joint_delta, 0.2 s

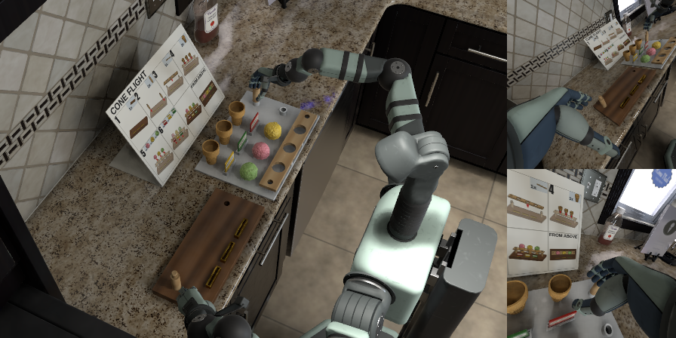R joints 129 59 55 87 56 10 -10, 610 -409 150, 32 31 -89, 69 -73 0, 45, tips 12 11 104, 18 68 105, 3 68 105, -10 69 102. L joints 167 81 56 107 84 -37 -64, 382 331 259, -14 -39 -91, -94 33 0, 81, tips 13 10 103, 18 -89 104, 3 -90 105, -11 -90 102. Torso joints 738. Base. Camera 64 819 1506, 25 -56 -79, -90 -43 2

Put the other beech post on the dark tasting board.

R493509480428477476457501t500500500i500500500m500500500r500500500 B500500500
